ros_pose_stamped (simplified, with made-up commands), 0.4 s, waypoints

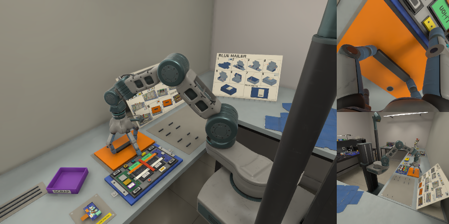R 592 226 851, 0 0 -100, -15 99 0, 104, tips 0 -61 157, 108 0 151, 0 62 158, -107 0 151. Base. Camera -138 514 1473, 68 -52 -52, -63 -78 -4
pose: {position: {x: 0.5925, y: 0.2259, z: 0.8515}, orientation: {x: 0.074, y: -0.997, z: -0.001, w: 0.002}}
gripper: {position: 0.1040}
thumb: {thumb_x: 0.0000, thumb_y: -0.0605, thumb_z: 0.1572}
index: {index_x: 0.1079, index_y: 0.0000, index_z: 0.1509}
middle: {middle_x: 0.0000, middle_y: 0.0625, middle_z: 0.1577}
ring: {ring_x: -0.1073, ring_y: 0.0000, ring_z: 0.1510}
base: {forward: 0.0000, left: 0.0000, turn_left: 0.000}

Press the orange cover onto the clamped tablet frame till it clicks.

pose: {position: {x: 0.5866, y: 0.2258, z: 0.8767}, orientation: {x: 0.074, y: -0.997, z: -0.001, w: 0.001}}
gripper: {position: 0.0894}
thumb: {thumb_x: 0.0000, thumb_y: -0.0440, thumb_z: 0.1554}
index: {index_x: 0.1077, index_y: 0.0000, index_z: 0.1505}
middle: {middle_x: 0.0000, middle_y: 0.0359, middle_z: 0.1541}
ring: {ring_x: -0.0990, ring_y: 0.0000, ring_z: 0.1557}
